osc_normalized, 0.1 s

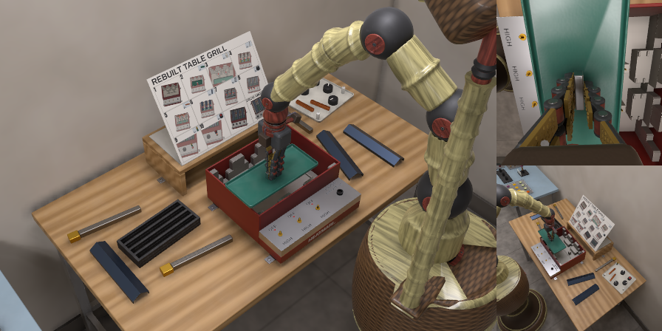R 531 45 214, 0 1 -100, 99 -12 0, 11. Base. Camera -284 1041 1503, 48 -52 -70, -74 -67 0

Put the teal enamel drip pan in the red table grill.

[0.017, -0.099, -0.052, 0.000, 0.000, 0.000, 1.00, 0.000, 0.000, 0.000]
